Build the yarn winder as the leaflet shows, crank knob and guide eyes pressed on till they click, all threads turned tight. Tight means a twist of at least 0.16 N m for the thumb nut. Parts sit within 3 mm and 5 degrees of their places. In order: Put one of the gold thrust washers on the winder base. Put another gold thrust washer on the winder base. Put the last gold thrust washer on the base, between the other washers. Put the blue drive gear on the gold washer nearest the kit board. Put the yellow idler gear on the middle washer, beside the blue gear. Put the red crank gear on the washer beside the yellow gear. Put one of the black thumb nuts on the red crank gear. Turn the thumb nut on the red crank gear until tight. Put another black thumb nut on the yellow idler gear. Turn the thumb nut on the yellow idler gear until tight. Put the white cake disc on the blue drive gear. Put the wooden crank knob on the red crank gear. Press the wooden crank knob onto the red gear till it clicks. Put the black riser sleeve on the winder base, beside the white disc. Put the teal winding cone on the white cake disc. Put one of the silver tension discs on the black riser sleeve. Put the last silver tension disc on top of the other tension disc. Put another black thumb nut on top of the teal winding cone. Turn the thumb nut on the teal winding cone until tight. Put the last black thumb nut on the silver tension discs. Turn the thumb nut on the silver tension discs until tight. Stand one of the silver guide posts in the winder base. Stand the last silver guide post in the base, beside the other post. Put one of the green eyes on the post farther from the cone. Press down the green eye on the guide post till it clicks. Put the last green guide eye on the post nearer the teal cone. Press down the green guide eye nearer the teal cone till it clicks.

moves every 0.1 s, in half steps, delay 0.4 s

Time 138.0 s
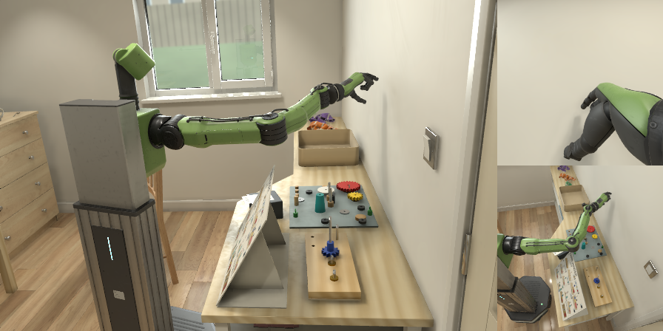C518 R610567657581547534548412505054t515500624i515594626m506544574r490540566e514582582

R487482445517530520500
R489490445515528523500
R489502450516526526500
R489510454515524528500
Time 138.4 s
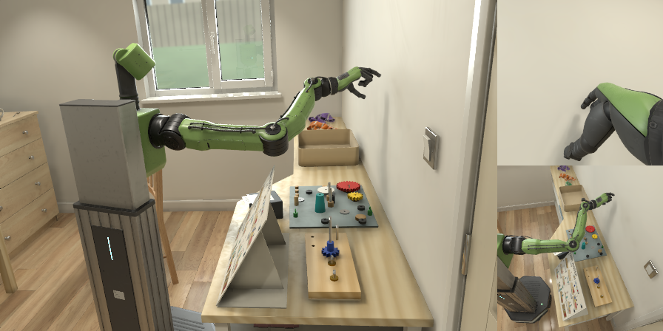C518 R608562647584550521553417483054t515500624i515594626m506544574r490540566e515591586

R492522462516520530500
R494536472515516532500
R496550485514514534500
R498562495513514533500
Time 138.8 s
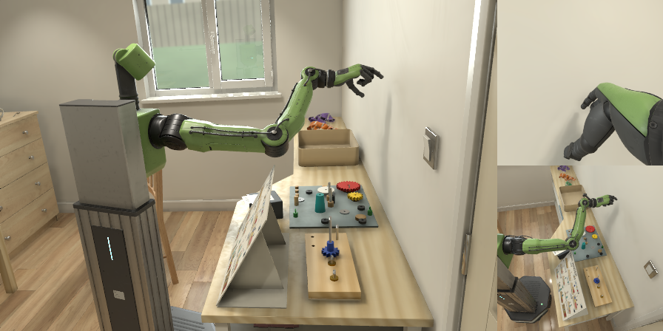C518 R606561636578562512561430463054t515500624i515594626m506544574r490540566e516594593

R500578504512512535500
R502594514512512535500
R503604521509512531500
R503608526506510528500
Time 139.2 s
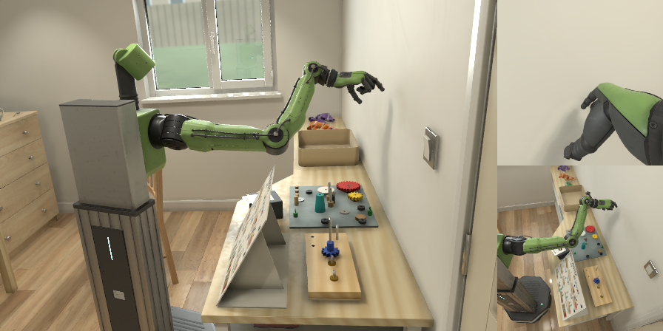C518 R604569631563577512570451449054t515500624i515594626m506544574r490540566e517595600

R503610526505510525500
R502608528505508522500
R500610527502508519500
R498610526501508516500
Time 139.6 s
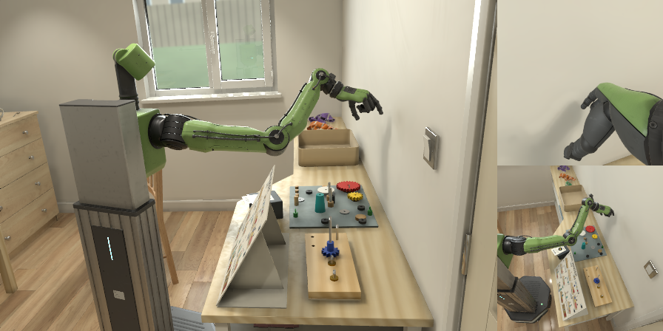C518 R604589635544589513575471440054t515500624i515594626m506544574r490540566e517599607

R497610523502508514500
R496610522502506514500
R492610521500506513500
R488610521501504512500
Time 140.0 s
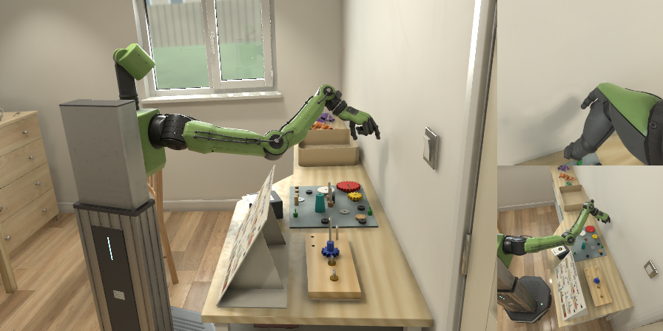C518 R604612640531594513574484435054t515500624i515594626m506544574r490540566e516604612

R487606518500504509500
R486602515500504509500
R482594513500502509500
R483582512500500509500
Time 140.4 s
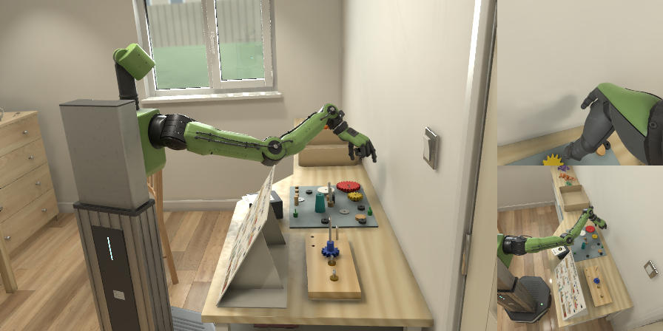C518 R603635645523597513572492431054t515500624i515594626m506544574r490540566e513611616

R483570507498500508500
R486556506499500506500
R487544504499498506500
R488534505
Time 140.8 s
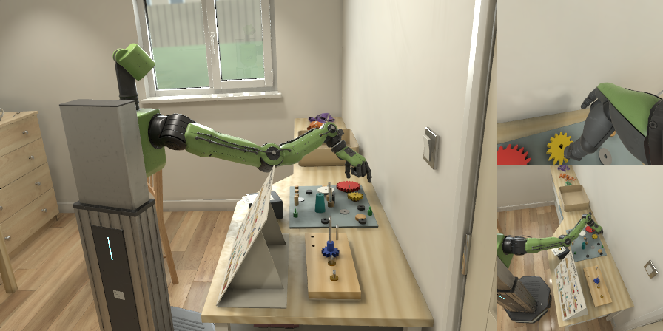C518 R599655648516598512571497430054t515500624i515594626m506544574r490540566e511618619

R492520503
R497508501
R500498500500500500500
R500498500
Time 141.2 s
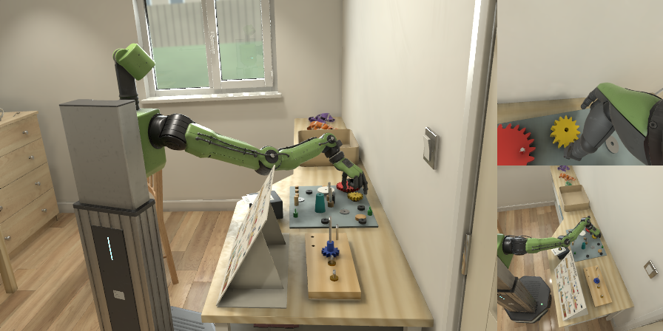C518 R596667649511599511572500430054t515500624i515594626m506544574r490540566e509621621

R499500502
R502508505500494500500
R504516511500490500500
R507520513500486500500
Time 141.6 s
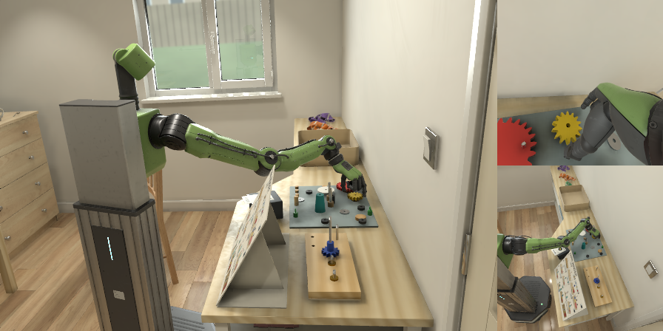C518 R595668649511599511572500430054t515500624i515594626m506544574r490540566e508622622

R507520513500486500500
R507518508500488500500
R505514507500492500500
hold
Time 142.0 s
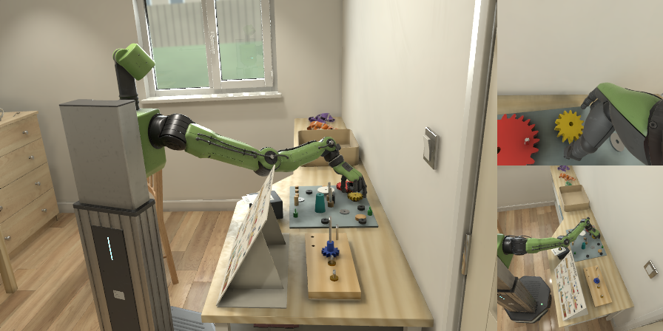C518 R596671651510599512576500435054t515500624i515594626m506544574r490540566e508622623

R501502503500498500500
hold
Rt500506500i500496500
hold
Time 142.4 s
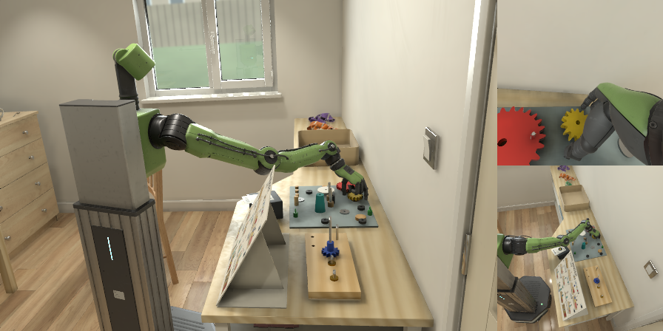C518 R597674652509599512580500440054t515500624i515594626m506544574r490540566e508622624

Ri500496500
Rt500505500i500496500
Rt500505500i500496500
Rt500505500i500496500
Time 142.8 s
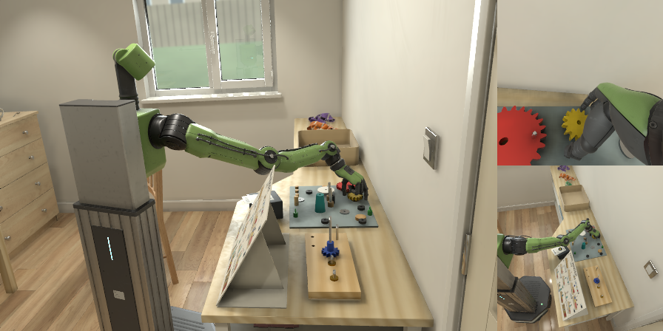C518 R597674652509599512580500440050t515503624i515592626m506544574r490540566e508622624

Rt500504500i500496500
Rt500504500i500496500
Rt500499500i500500499
Rt500507500i500493500m500500499r500500499
Rt501515499i501485499m500500497r500500497
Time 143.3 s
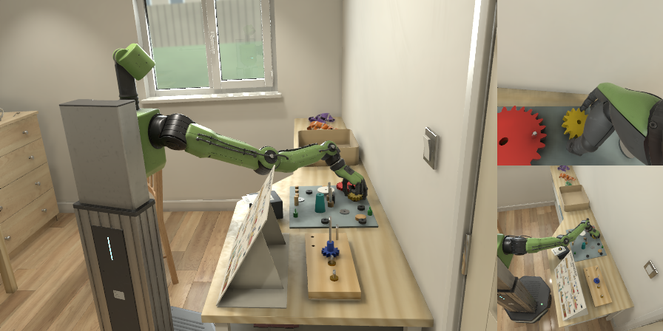C518 R597674652509599512580500440040t515510624i515586626m506544574r490540566e508622624

Rt501522497i502479498
Rm500500497r500500497
Rt501521496i502480496m500500497r500500497
R500496500m500500497r500500497
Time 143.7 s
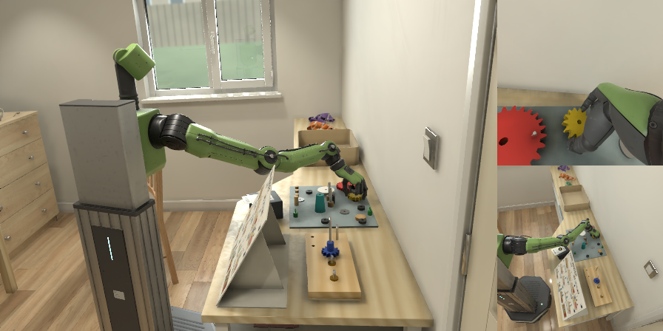C518 R597674652509599512580500440032t515514624i515580625m506544573r490540565e508622624

R500488500500502500500t502520496m500500497r500500497
R500480500m500500497r500501497
R500472500500504500500
R498476499m500500497r500501498
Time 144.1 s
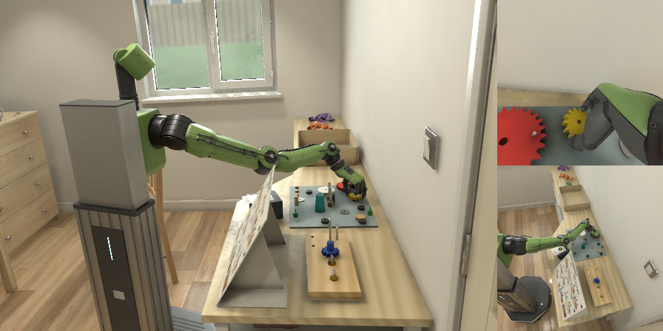C518 R597674652509599512580500440030t515516624i516579625m506544569r490540561e508622624

R500486500
Rm500500497r500501498
hold
hold
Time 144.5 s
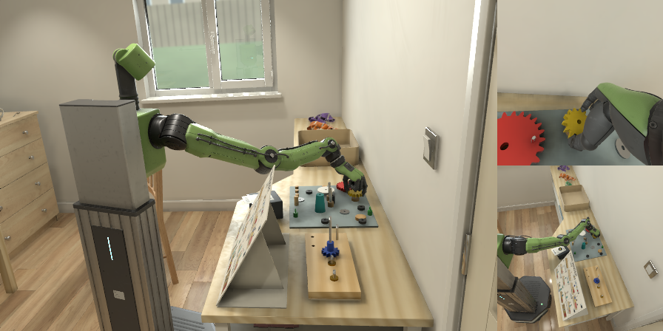C518 R598670652510599512579500438030t515516624i516579625m506544566r490541558e508621624

R508466493499500497500m500501499r500501499
R516432486498500495500
R521406479497500492500
R521400477497498492500
R521392472497498492500
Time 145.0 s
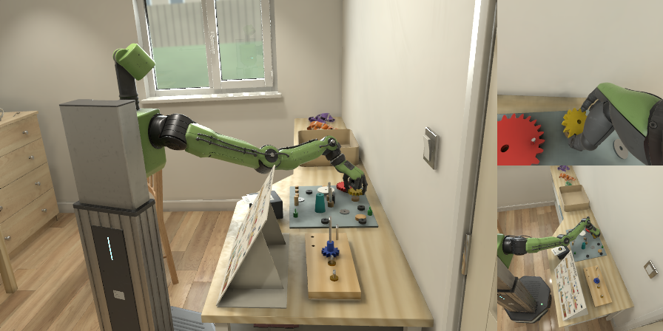C518 R598669652510599512579500438030t515516624i516579625m506544563r490542556e508621624

R519392471497498492500
R515392470498498490500
R512392470498498490500
R509392469499498488500
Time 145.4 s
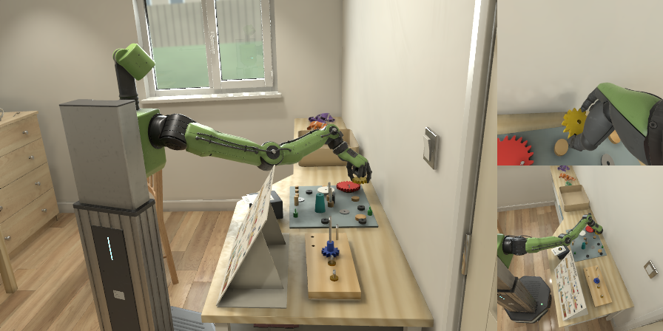C518 R602650648515598510579495439030t515516624i516579625m506545562r490543555e512614620

R507394468497498487500
R504394466498496486500
R502394465498496486500
R500394464497496483500
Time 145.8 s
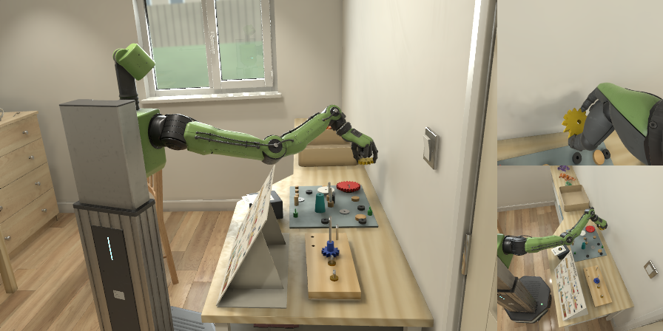C518 R605630642520597509579489440030t515516624i516579625m506545562r490543555e514609617

R498394463496496480500
R496396462495496478500
R495396464495496475500
R495400469493496470500
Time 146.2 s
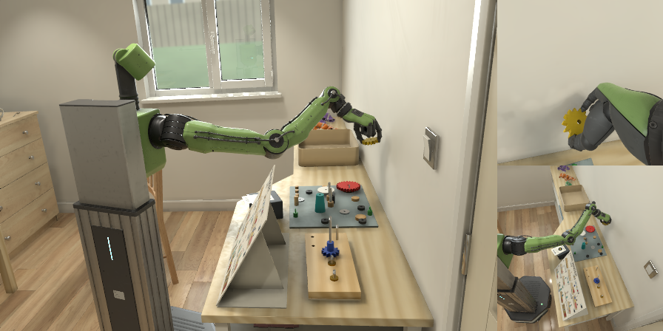C518 R607606635531595509579480442030t515516624i516579625m506545562r490543555e516601610

R495408478490494466500
R497426492487494464500
R498444508485492463500
R499468529484488465500
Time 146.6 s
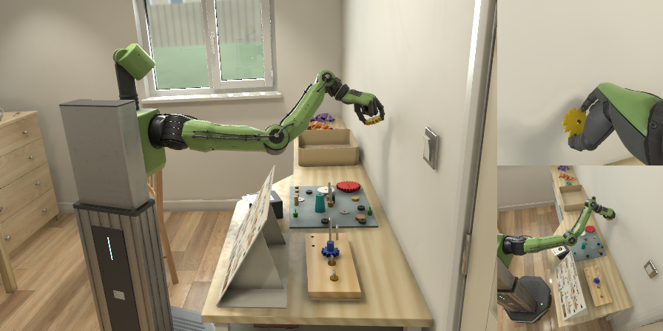C518 R607587628543590507577467445030t515516624i516579625m506545562r490543555e517597605

R499488547484484470500
R497510564487480473500
R495528573487474476500
R493542581487470480500
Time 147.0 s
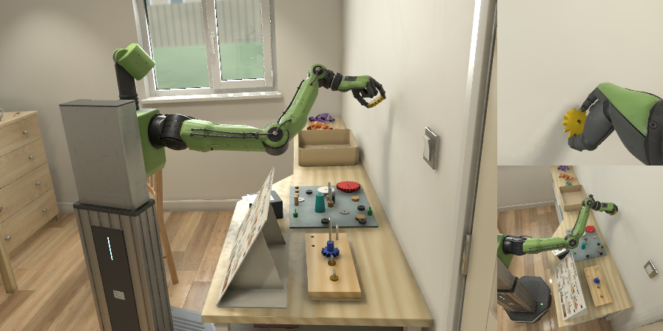C518 R607571625564577502568445452030t515516624i516579625m506545562r490543555e517595596

R488552583487466485500t503520496
R483558583489464490500
R480560580490462493500
R478560576490462497500
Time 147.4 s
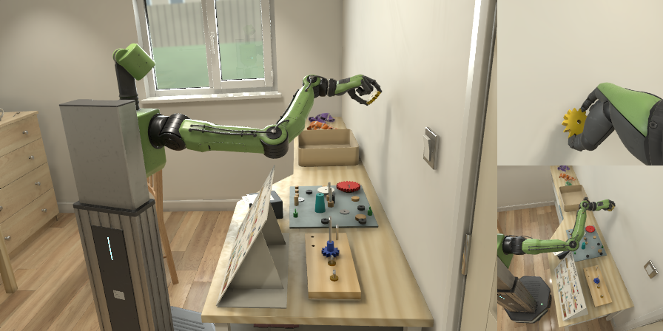C518 R607571637578563505561427468030t515516624i516579625m506545562r490543555e516594589

R473562572488462501500e499478493
R471562568489462504500e500474496
R468560564488462505500e501456498
R465558561488464510500e499452511
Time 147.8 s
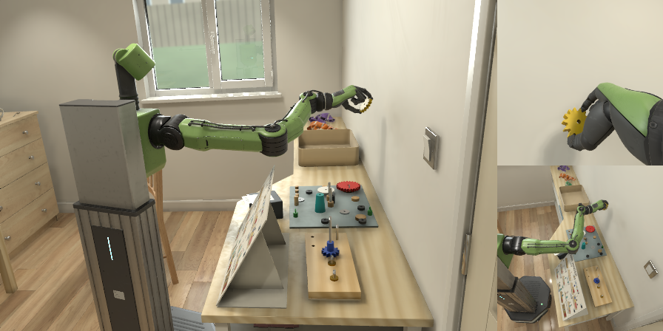C518 R604582654580557519559420489030t517517624i515579625m506545562r490543555e515590584

R462556559488464512500
R461552556487466513500
R459550556486466515500t500520496
R458546553485468517500
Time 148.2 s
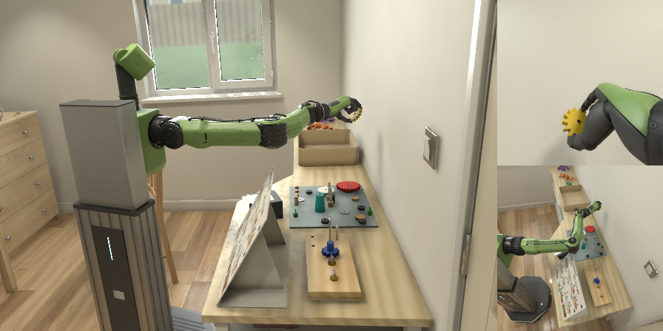C518 R598594668572560535560421512030t517517624i515579625m506545562r490543555e514584583

R454546553484468519500
R453544550482470518500
R451540549481470520500
R450538547481472520500
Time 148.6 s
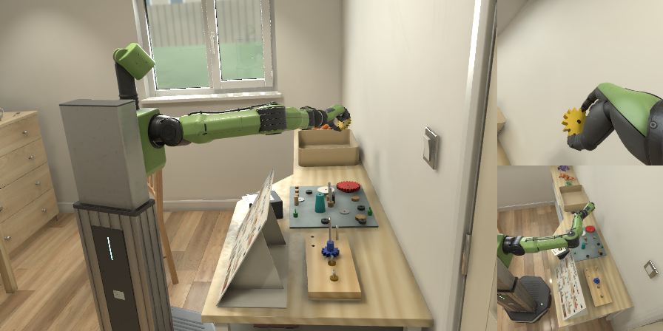C518 R588607682554571545562430536030t517517624i515579625m506545562r490543555e514571588

R446536547480474522500
R442534545479476521500
R441532542479476521500
R440530539479476521500
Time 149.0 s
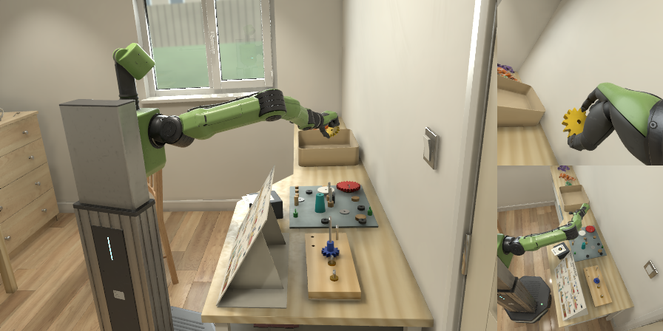C518 R579615691537581546560442555030t516517624i515579625m506545562r490543555e514563595

R438528539476478522500
R435526537474478521500
R434526534474480521500
R437522529475484519500
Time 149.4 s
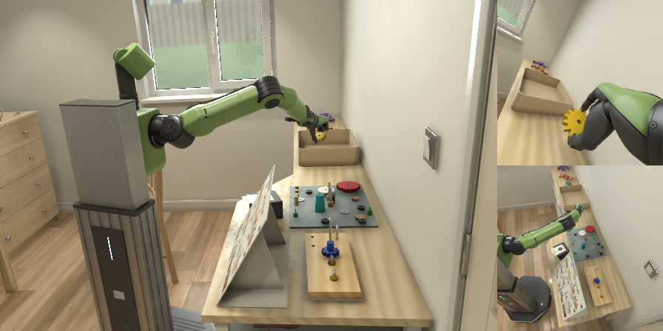C518 R567623699516591538556460572030t516517624i515579625m506545562r490543555e512555608

R444518523479486516500
R454514517482488513500
R464510513487492509500
R479506507493496505500
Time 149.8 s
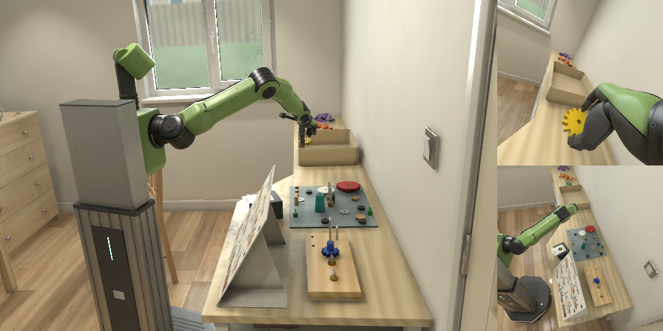C518 R551629707496598520548485587030t516517624i515579625m506545562r490543555e508549625

R492500503496498503500
hold
hold
B499500501
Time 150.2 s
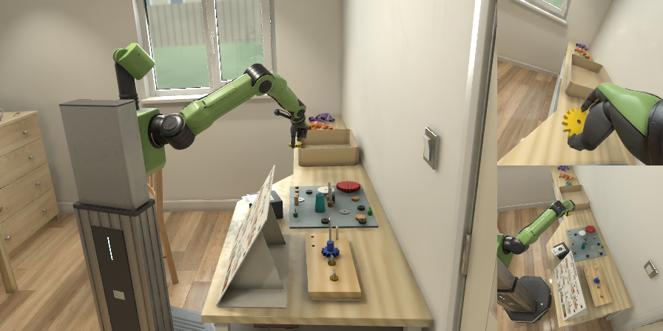C518 R542632710487599507542499591030t516517624i515579625m506545562r490543555e505548633

Rt500520496 B494500506
B484500515
B471499525
R495496497 B459499532
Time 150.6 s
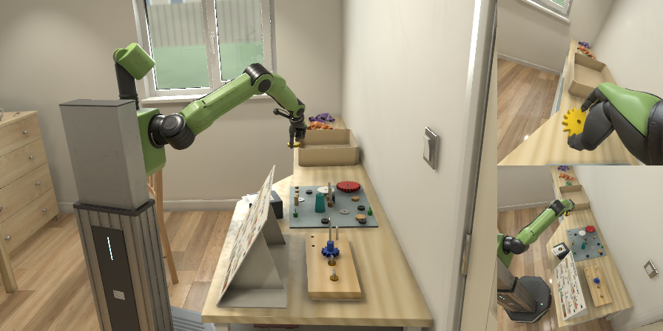C518 R542632710486599506542500591030t516517624i515579625m506545562r490543555e505548633

B450499539
R498498496 B442498548
R497498501 B436498557
B432497561
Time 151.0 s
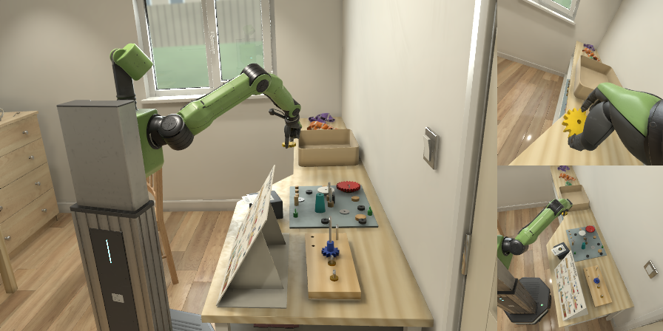C518 R534633714485599505536501593030t516517624i515579625m506545562r490543555e501548634

B430497564
B431497565
B435498561
B440498558
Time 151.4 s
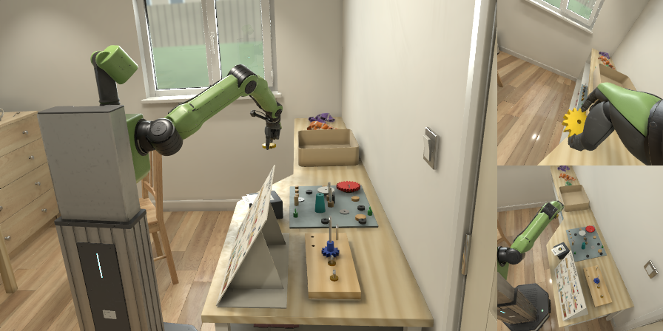C518 R510632711485599503523500597030t515517624i515579625m506545562r490543555e489548628

B447498552
B457499544
R501502502 B467500532
B479500521
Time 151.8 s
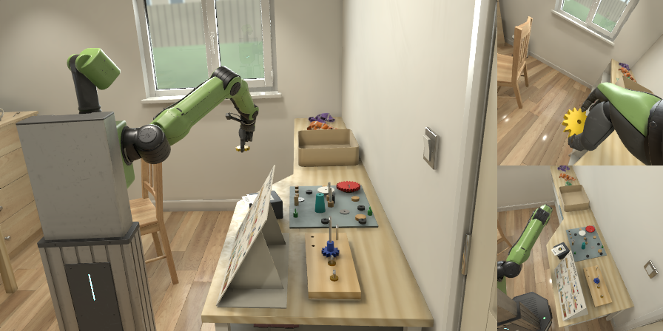C518 R481632704485599501505500600030t515517624i515579625m506545562r490543555e475547619

R504504502
R504502502 B499500500
B502500489
B502500479
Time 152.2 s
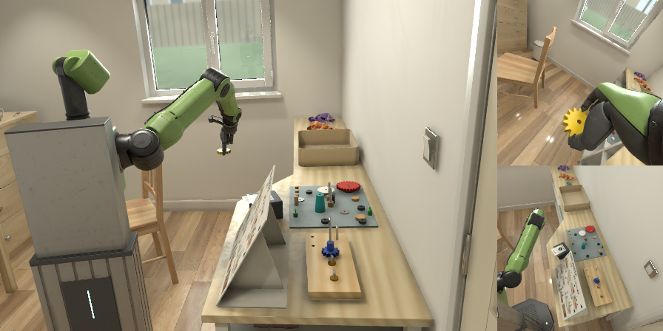C518 R462632697485599499492500600030t515517624i515579625m506545562r490543555e467547612

B503500469
B503500459
R502500499 B504500451
B504500443
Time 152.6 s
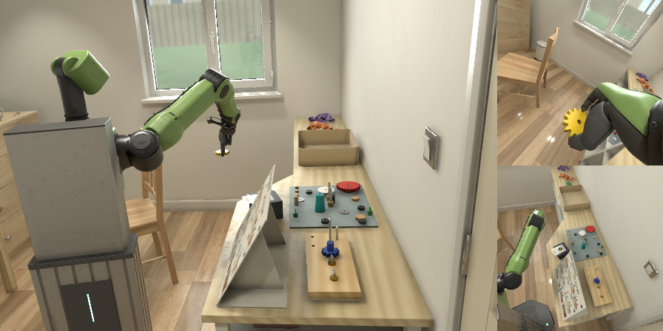C518 R464633695485599498492500600030t515517624i515579625m506545562r490543555e469548609

B505500436
R501498499 B505500429
B506500424
B506500419
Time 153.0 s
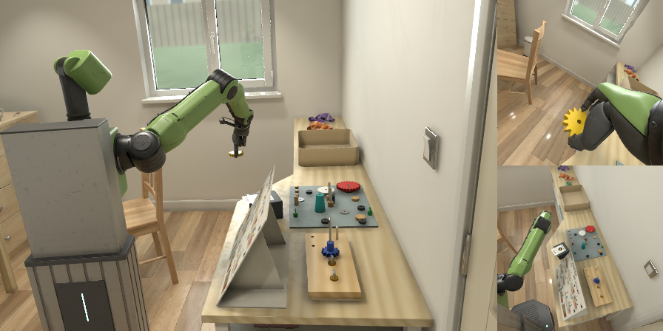C518 R483632685484599501505500600030t515517624i515579625m506545562r490543555e479548598

R500500500 B506500416
B506500414
B507500413
B507500412
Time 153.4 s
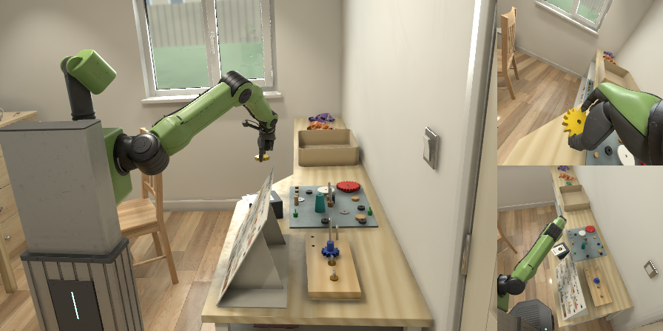C518 R509632666485599503522500598030t515517624i515579625m506545562r490543555e488548583

R500500500 B507500414
B506500417
B506500420
B506500423
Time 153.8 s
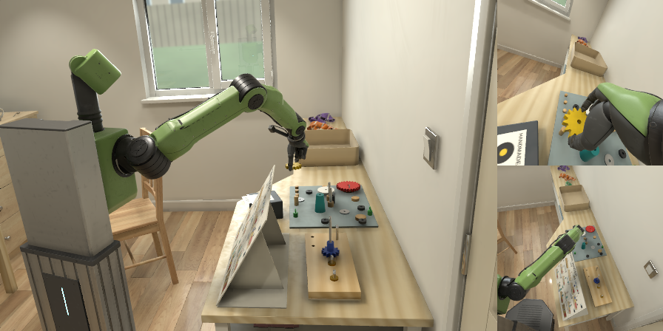C518 R538632633486599507545500589030t515517624i515579625m506545562r490543555e498548557

B506500428
R500500502 B505500435
B504500444
R498500504 B504500451
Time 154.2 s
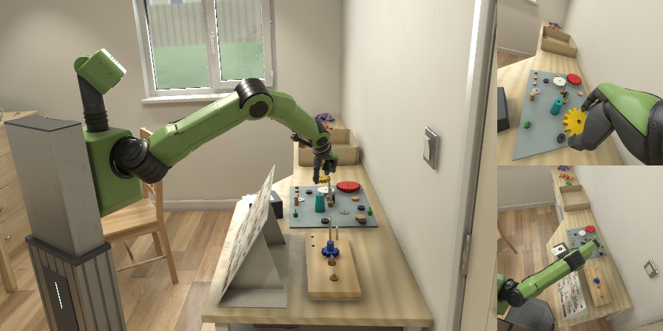C518 R558632595488599510565500576030t515517624i515579625m506545562r490543555e501548531

B503500460
B502500468
R500500502 B502500478
R498498502 B501500488
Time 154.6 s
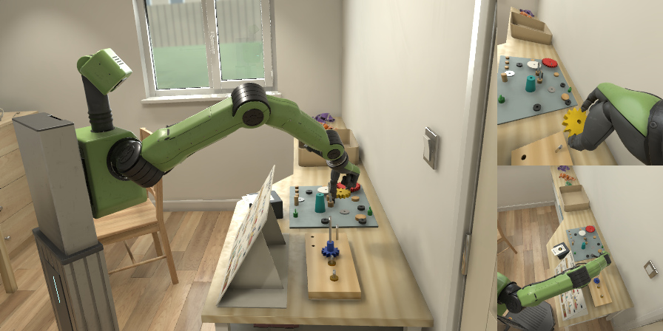C518 R567632562490599512578500563030t515517624i515579625m506545562r490543555e499548510

R498498504
hold
hold
hold
